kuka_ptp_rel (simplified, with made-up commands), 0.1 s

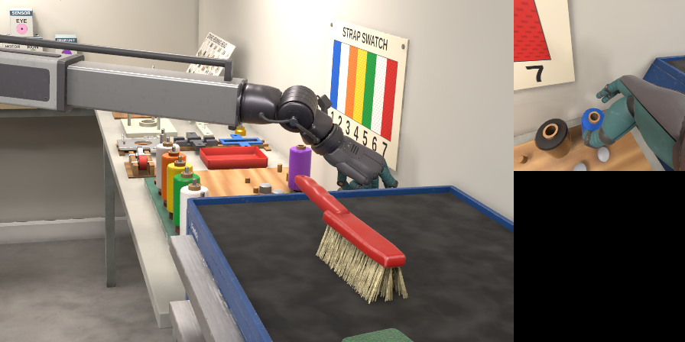R joints 24 87 299 18 -44 18, 918 -300 144, 32 38 -87, 77 -64 0, 68, tips 15 6 122, 24 89 123, 7 89 123, -8 31 78, -18 32 70. Torso joints 607. Base. Camera 332 -1589 589, 26 92 -28, 96 -26 4

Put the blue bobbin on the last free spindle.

PTP_REL {A1 0.02, A2 -0.16, A3 0.2, A4 0.07, A5 0.14, A6 -0.09}
GRIP(67.7)
